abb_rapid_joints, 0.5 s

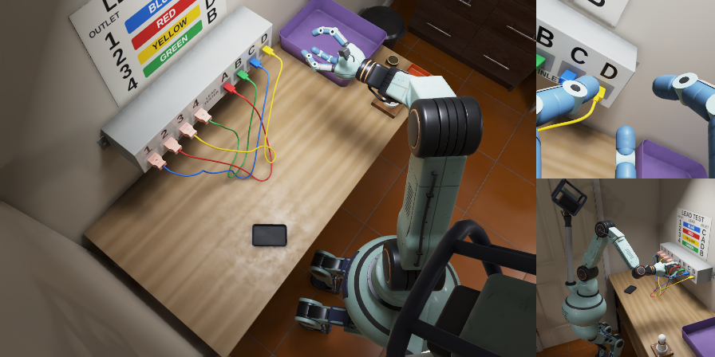R joints 71 19 117 118 67 -49, 360 -476 1153, 95 -29 -12, -29 -96 0, 50, tips 0 -33 147, 29 17 146, -29 17 146. Torso joints 242. Base. Camera 267 280 1978, 9 -38 -92, -94 -33 4
MoveAbsJ [71.3,18.7,116.6,118.0,67.3,-48.6], vmax, fine, tool0;
g_MoveTo 50.3;
Set_thumb [0.0,-32.9,146.9];
Set_index [29.0,16.5,146.4];
Set_middle [-28.8,16.6,146.3];
Set_torso [241.9];
Set_base [0.0,0.0,0.0];

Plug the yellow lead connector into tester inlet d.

MoveAbsJ [71.5,18.3,116.6,117.6,67.4,-48.2], vmax, fine, tool0;
g_MoveTo 50.6;
Set_thumb [0.0,-32.7,146.8];
Set_index [29.0,16.7,146.5];
Set_middle [-28.9,16.6,146.2];
Set_base [-0.2,0.0,0.0];
